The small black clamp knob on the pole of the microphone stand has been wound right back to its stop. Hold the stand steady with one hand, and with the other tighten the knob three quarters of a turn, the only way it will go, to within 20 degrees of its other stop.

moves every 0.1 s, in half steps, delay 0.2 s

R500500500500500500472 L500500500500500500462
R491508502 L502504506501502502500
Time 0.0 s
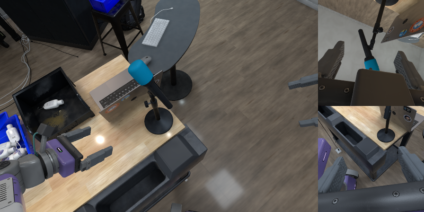C562 R573611308415553506501490599094e612558234 L440626294556561556423512563094e464555226

R477522507500502503500 L506510513503504503500
R458540515500502506500 L512516524508506506500
R443554523500504506500 L515522532513510509500
R433568526499504508500 L517526538516514512500
R426578527499506511500 L517528541519518516500
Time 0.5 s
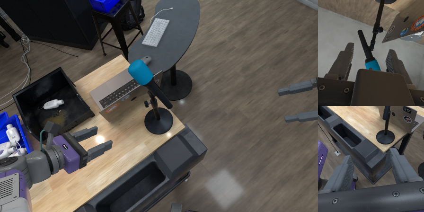C562 R564619311414550507503490599066e611559239 L443630298556561557426504568056e462556227

R421584528501508513500 L517526538520518517500
R423584530499508514500 L516524537523518517500
R423584530499506514500 L515524535523518517500
R423584530500508516500 L513522534520516517500
R423584530500508516500 L513522534520516517500
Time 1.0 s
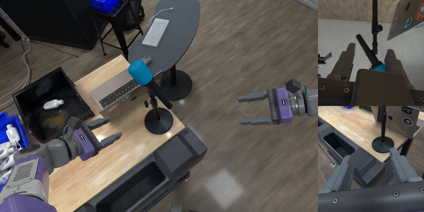C562 R543642319409540511509492599066e607570256 L447637309556558559440479578056e458559232

R423584530499508517500 L515522532521518519500
R423584533499508517500 L515524532521518519500
R423582533499508517500 L515524535520516517500
R420580533499508517500e462598554 L517524538520516517500
R418578531499508517500e451604548 L520526538521516519500
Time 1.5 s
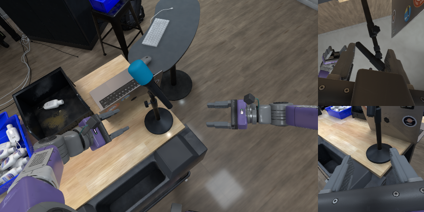C562 R521665328405525517516495599066e601593275 L451643318557555561459455579056e454563237

R413574531499508517500 L523528538521514519500
R410570533499508517500 L527532543519514516500
R414556532501506513500 L527530540513510512500
R422542526501506510500 L524526534508506506500
R435526519 L521520524
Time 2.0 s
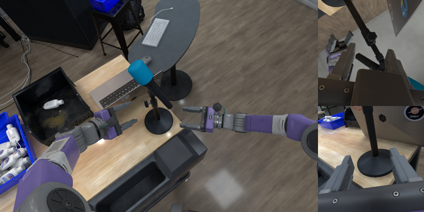C562 R498685336403511522522500598066e586622284 L458651329557553563478436574056e450569244

R449514515 L516514518
R469504511 L509508511
R488500505
hold
hold
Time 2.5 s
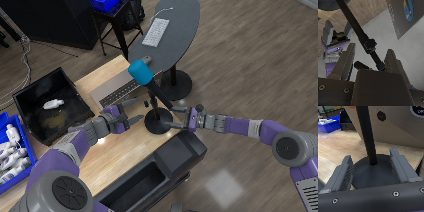C562 R486688339403509524524500597066e577631284 L462655334557553563479435573056e449571247

R498500501 L501502502
R487500503 L507508508
R473500505 L513512515
R461500507 L517516520
R455500510500500500478 L520518523
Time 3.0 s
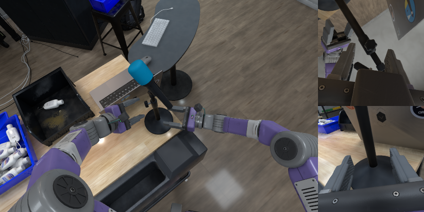C562 R483688340403509524524500597066e575632284 L463656335557553563479435573056e449573249

R458500510 L518518521
R463498509500500500467 L517516520501500502488
R472500508 L513512515
R481502506 L509508511
R491500502 L505504506
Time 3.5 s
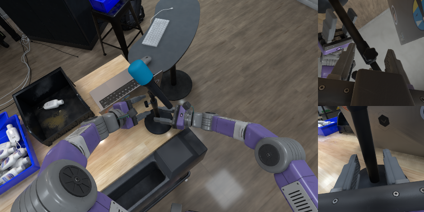C562 R473688343403509523524500597033e566637282 L468661341557553563479435573049e448576253

R497500500
hold
R500500500500500500467 L499500498500500500460
R500500500 L499500498500500500460
L500500500500500500470
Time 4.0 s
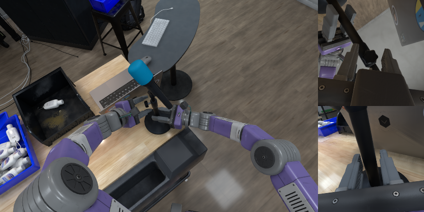C562 R471688343403509524524500597033e565638281 L469661341557553563479435573030e448577254

L500500500
hold
hold
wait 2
L500500500514498504500
L500498503532500509500
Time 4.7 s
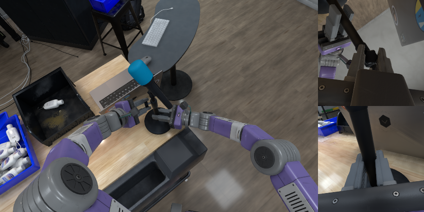C562 R471688343403509523523500597021e564638281 L469661341557553563479435573024e448577254

L500498503546500513500
L500496503556500515500
L501496502561500516500
L500494503564500519500
L501494502564498519500
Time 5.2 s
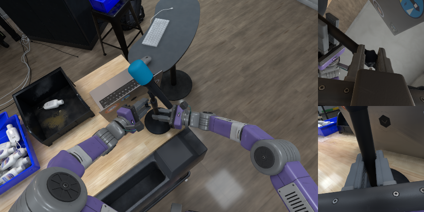C562 R471688343403509523523500597021e564638281 L468660342552527581490408537024e440584250

L500494500565498517500e458584507
L500494500565500517500
L500492500565500517500
L500492500565500517500
L499494498564500519500
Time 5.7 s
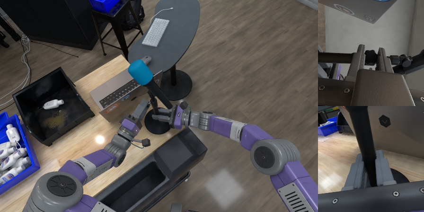C562 R471688343403509523523500597021e564638281 L468659342551483585507403477024e430606253

L500494497553500515500
L500496497540498510520
L499496498524498506500
L500498500
hold
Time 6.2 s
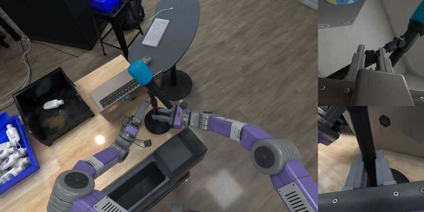C562 R471688343403509523523500597021e564638281 L469658342554455571518423438024e429624257

hold
hold
hold
hold
L500502500482502494500
L500502503461504489500
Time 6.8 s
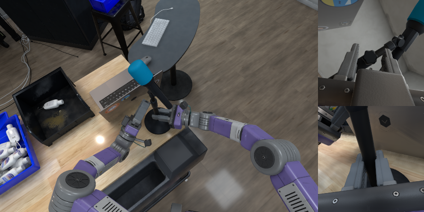C562 R471688343403509523523500597021e564638281 L469658342554455571518424438044e429624257

L500504503443504483500
L500506503430502481500
L500508503424500479500
L501508502422500480500
L503508500422502480500
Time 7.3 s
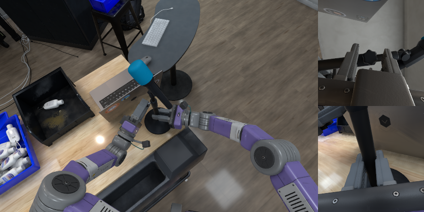C562 R471688343403509523523500597021e564638281 L468659342551491585503401488044e431602252

L502506499424500479500
L502506499428500481500
L500506497433500481500
L499504498440500483500
L499502498449500486460
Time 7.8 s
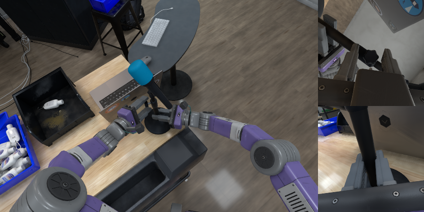C562 R471688343403509523523500597021e564638281 L469661342555539574486417554044e443580251

L499502498465498490460
L502500499486498496460
hold
L500500500500500500472
hold
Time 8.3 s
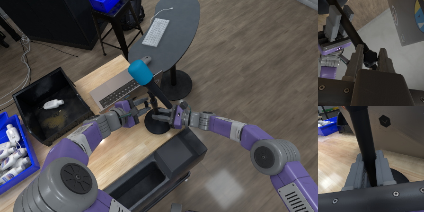C562 R471688343403509523523500597021e564638281 L468661341557553563480435573024e448577254

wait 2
L501500502514500504500
L501498502531500508500
L501498502547502512500
L503496503560502514500
L501496502564500516500
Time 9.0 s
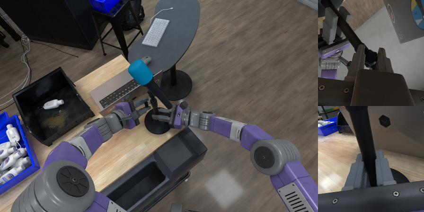C562 R471688343403509523523500597021e564638281 L468661342555545570484423562024e444579251

L501494502565500517500
L501494502565500517500
L501494502565500517500
L502494499565500517500
L502494499565500517500
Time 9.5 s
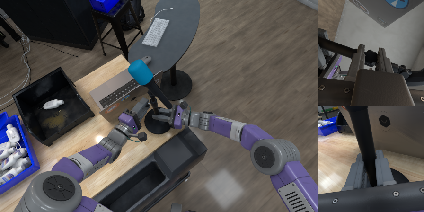C562 R471688343403509523524500597021e564638281 L468660342551505586499400506024e433597251

L502494499565500517500
L500494497564500516500
L500496497553500512500
L500496497539500508520
L500498500521500506500
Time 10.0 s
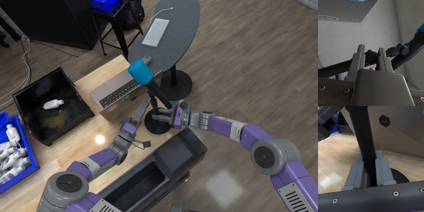C562 R471688343403509523523500597021e564638281 L468658342554463575514416448024e428620256

L500500500
L500500500
hold
hold
hold
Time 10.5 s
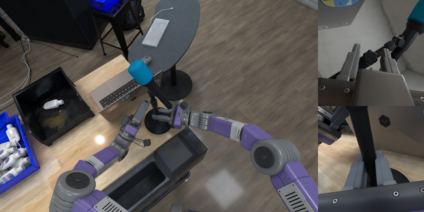C562 R471688343403509523524500597021e564638281 L469658342556455570517424438044e429624257

hold
L501500502482502494500
L500502503461502489500
L500504503444502485500
L500506503430502481500
L501506502422500480500
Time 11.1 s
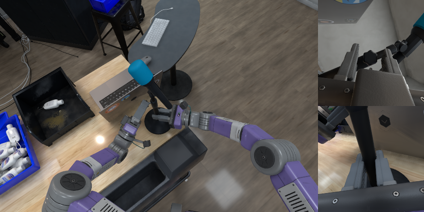C562 R471688343403509523523500597021e564638281 L468658342554471579510409459044e429614254

L503508500422500480500
L503508500422502480500
L500508500422502480500
L502506499426500482500
L500506497430498481500
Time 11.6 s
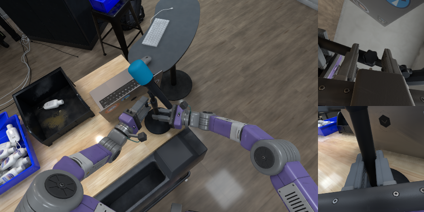C562 R471688343403509523523500597021e564638281 L469660342554523581492405532044e438586251

L499504498439498484500e544462517
L499502498450500488460
L500502497468500491460
L500500497486498496460
hold
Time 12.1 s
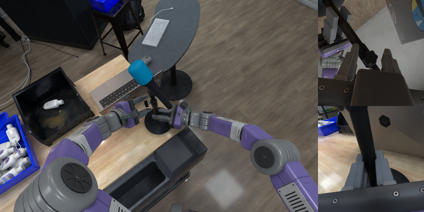C562 R471688343403509523523500597021e564638281 L468661342558552562482434573044e448577254

L500500500500500500464
hold
hold
hold
L501500502515500503500
L501498504532502507500
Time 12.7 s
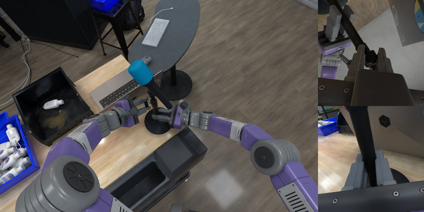C562 R471688343403509523523500597021e564638281 L468661342558553562481435574024e449577254

L501498504549502511500
L503496503560500514500
L503496503564500516500
L503494503564500516500
L501494502567500516500
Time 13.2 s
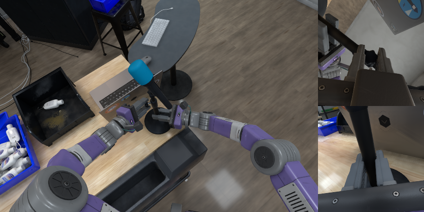C562 R471688343403509523524500597021e565638281 L468660342554526580491407536024e440584251

L501494502567500516500
L501494502566500515500
L503494500564500516500
L502494499565500517500
L502494499564500516500
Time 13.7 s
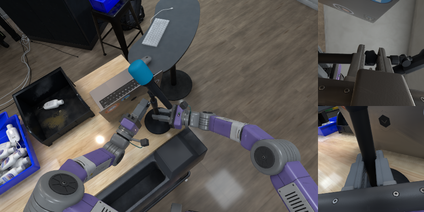C562 R471688343403509523524500597021e564638281 L468659342553483583507403476024e430606253

L502496499553500512500
L502496499540500510520
L500498500522500504500
hold
hold
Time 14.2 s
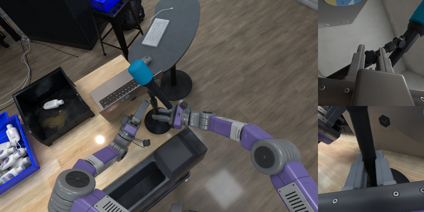C562 R471688343403509523524500597021e565638281 L469658342557456569516423438024e429623257

hold
hold
hold
hold
R500500500500500503530 L494500490
L484500479
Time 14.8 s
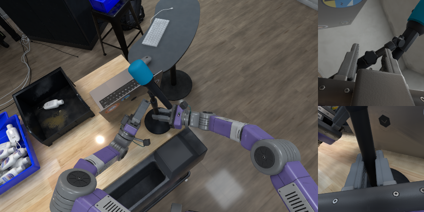C562 R471688343403509523524500597021e564638281 L468658342557455569516423438044e429624258

L474500467
L469500461
L465500456
R503500500 L465500456
R516500497 L465500456
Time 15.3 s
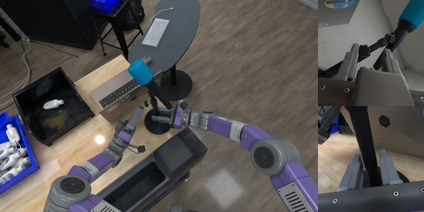C562 R471688343403509523523500597046e564638281 L461658333556455570516423438044e426621252

R533500492 L466500458
R553498488 L473500465
R566498485e552462511 L482500476
R572500482 L491500487
R571500484
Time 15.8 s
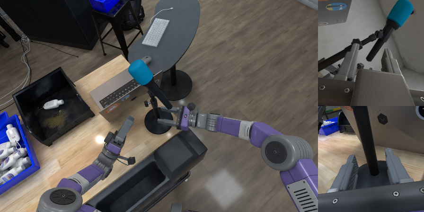C562 R482688340403508524524500597051e574632284 L453658323556455569516423438044e424619245

R558500487
R541500489
R520502493
L498500501
hold
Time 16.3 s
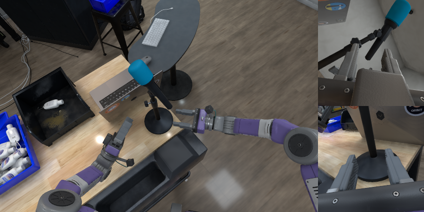C562 R496688337403508524524500597051e585628285 L453658323557455569516423438044e424619245

hold
hold
hold
hold
hold
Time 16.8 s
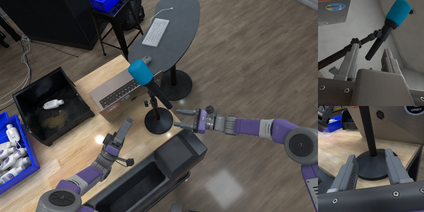C562 R496688337403508523524500597051e585628285 L453658323557455569516423438044e424619245

hold
hold
hold
hold
hold
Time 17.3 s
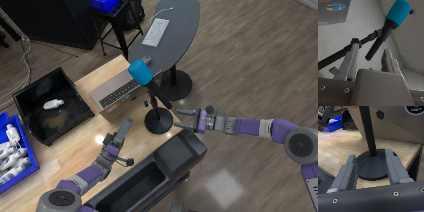C562 R496688337403508523524500597051e584628285 L453658323556455569516423438044e424619245

done
